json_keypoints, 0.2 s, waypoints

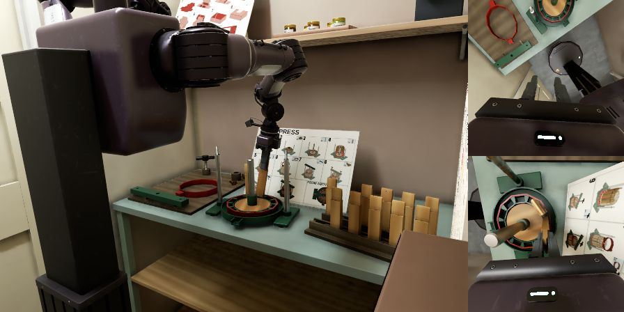R 604 -62 166, -3 18 -98, 100 9 -1, 8. L 332 137 480, 0 0 -100, -63 -78 0, 34. Base. Camera -444 -628 495, 81 54 -23, 54 -84 -5
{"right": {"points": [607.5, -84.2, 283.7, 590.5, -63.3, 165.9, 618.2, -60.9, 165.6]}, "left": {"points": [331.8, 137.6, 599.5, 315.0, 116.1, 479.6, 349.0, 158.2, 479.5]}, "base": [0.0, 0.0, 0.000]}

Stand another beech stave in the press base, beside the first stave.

{"right": {"points": [610.3, -79.4, 283.2, 598.3, -62.4, 164.6, 618.2, -60.6, 164.6]}, "left": {"points": [331.7, 137.3, 599.6, 314.9, 115.9, 479.6, 348.9, 158.0, 479.6]}, "base": [0.1, 0.1, 0.000]}
